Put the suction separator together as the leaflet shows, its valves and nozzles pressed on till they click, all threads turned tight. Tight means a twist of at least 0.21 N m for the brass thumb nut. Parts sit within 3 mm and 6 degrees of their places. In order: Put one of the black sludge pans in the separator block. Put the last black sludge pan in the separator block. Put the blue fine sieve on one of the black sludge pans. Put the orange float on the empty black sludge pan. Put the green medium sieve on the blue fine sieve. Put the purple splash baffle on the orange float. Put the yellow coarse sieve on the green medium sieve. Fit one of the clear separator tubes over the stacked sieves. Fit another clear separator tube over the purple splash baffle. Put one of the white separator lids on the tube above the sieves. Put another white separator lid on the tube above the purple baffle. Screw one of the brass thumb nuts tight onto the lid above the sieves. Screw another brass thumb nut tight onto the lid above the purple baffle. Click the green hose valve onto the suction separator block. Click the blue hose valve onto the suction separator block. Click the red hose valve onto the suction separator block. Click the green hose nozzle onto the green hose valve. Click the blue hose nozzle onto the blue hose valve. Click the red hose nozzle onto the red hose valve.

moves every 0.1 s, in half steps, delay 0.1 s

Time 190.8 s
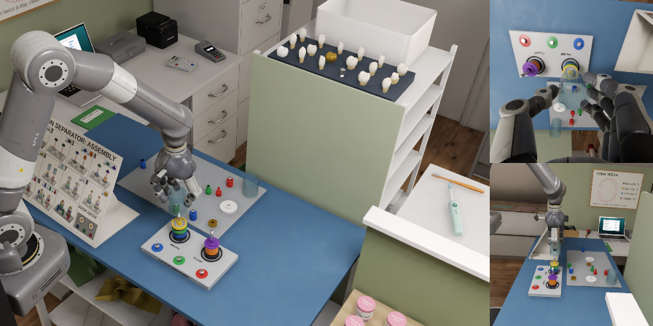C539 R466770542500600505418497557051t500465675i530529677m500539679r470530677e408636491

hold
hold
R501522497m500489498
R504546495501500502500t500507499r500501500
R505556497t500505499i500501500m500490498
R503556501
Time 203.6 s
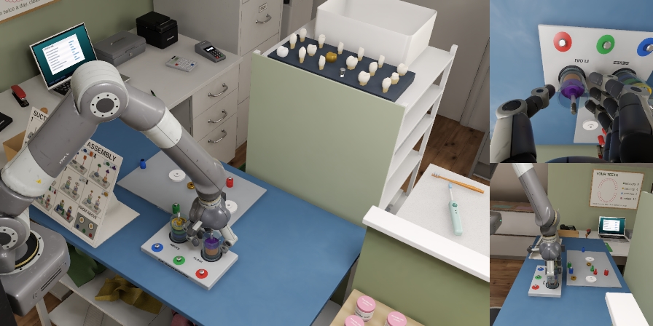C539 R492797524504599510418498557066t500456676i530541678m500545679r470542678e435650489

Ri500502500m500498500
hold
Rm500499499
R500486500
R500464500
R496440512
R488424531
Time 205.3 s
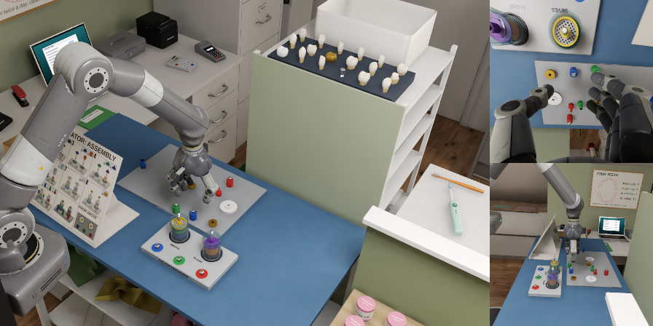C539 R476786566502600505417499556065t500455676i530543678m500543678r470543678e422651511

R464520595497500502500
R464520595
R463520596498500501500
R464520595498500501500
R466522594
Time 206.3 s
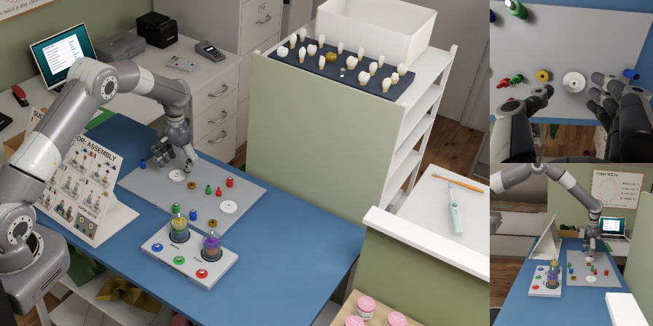C539 R457799615500600500417500556065t500455676i530543678m500543678r470543678e417678542

R499500503
hold
R500500500
hold
hold
R500520500t500505500i500495500m500492500r500495500
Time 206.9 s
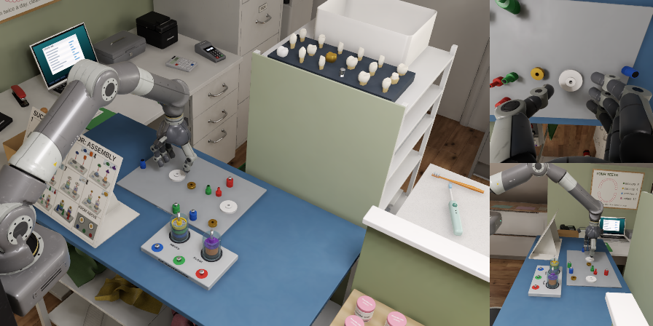C539 R457799616500600500417500556065t500455676i530543678m500543678r470543678e417678542

R500538500m500490500
R500544500t500505500i500495500m500495500r500495500
R501534502t500506500i500495500m500496500r500495500
R500520500i500495500r500495500
R500508500t500504499i500498500r500499500
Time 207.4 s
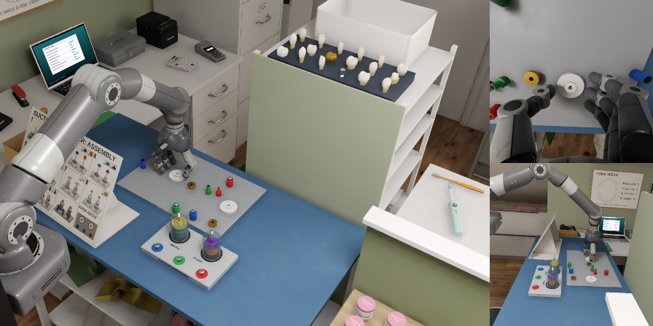C539 R457808616500600500417500556051t500461676i530537678m500535678r470536678e418683544

Rt500502500i500497500r500498500
Rt500504499m500498500r500498500
Rt500501500i500499500m500501500r500499500
Rm500499500r500499500
Rt500504500i500495500m500496500r500496500
Rt500512500i500488500m500488500r500488500
Ri500488500r500488500
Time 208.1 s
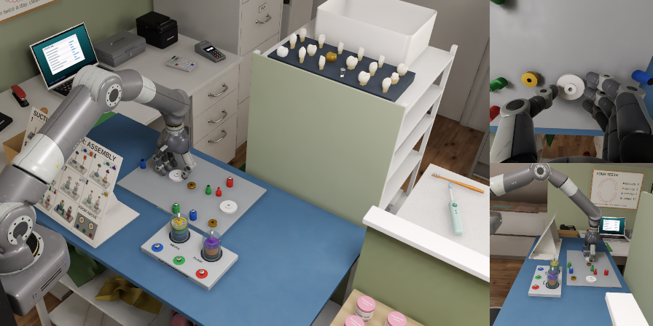C539 R457808616500600500417500556044t500465676i530533678m500533678r470533678e418683544

Rt500501500i500499500m500499500r500499500
Rt500504498i500499499m500498499r500500499
Rt500507497i500499499m500496498r500500499
Rt500509497i500496499m500495499r500497499
R499498498
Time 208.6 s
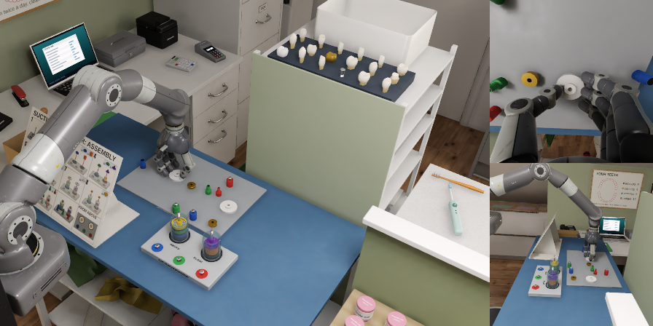C539 R457808616500600500417500556033t500472675i530524678m500529678r470525677e418683544

hold
R500496500m500493498
R501492497
R505480481
R505466459e494454478
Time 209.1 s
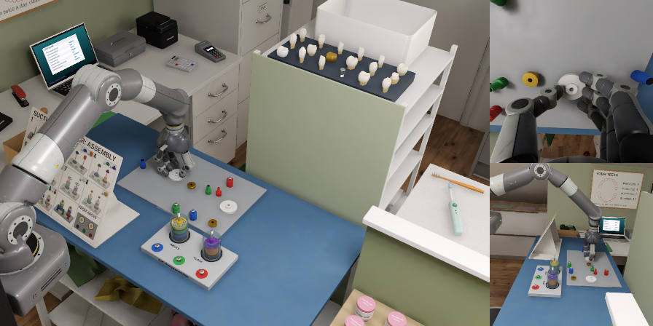C539 R457807615500600500417500556033t500474675i530522677m500530679r470523677e418680543

R508454432
R509450412
R513450403
R513452403499500503500
R510454402
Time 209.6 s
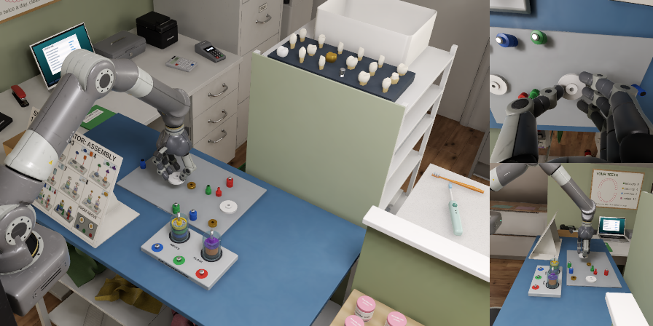C539 R459796597500600501417500556033t500474675i530522677m500530679r470523677e417664532

R512454401
R512454401
R512454401
R514456400499500503500
R514460400
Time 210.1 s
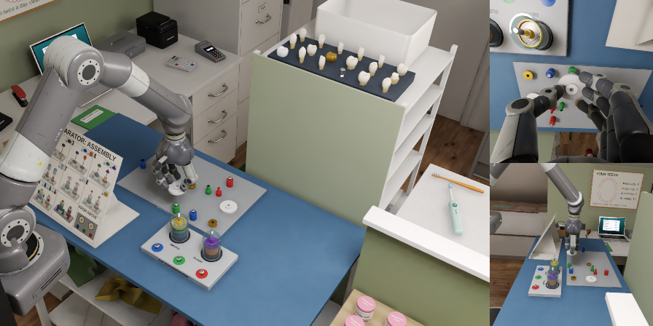C539 R463782567500600502417499556033t500474675i530522677m500530679r470523677e415645509

R514464400
R511472404
R508490425498502501500
R507506451
R505512478
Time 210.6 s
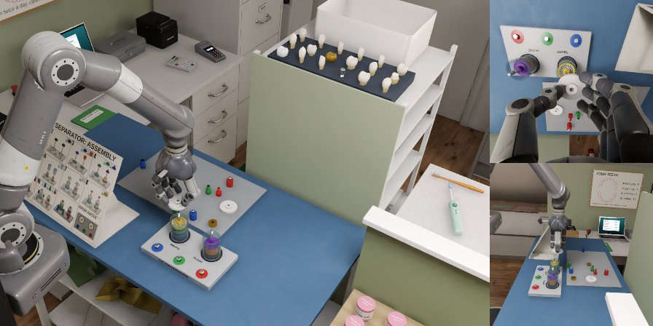C539 R466775543499600502418498557033t500474675i530522677m500530679r470523677e412638496

R501510494498500501500
R499506498
R500502500
hold
hold
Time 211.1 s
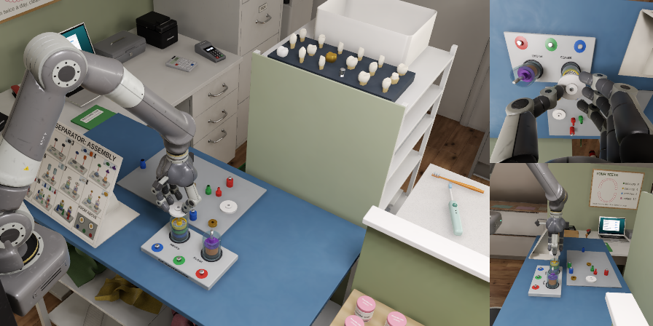C539 R466777541498600501418498557033t500474675i530522677m500530679r470523677e413639496

hold
R500508500501500502500
R500518500
R500526500
R500532500
R500532500
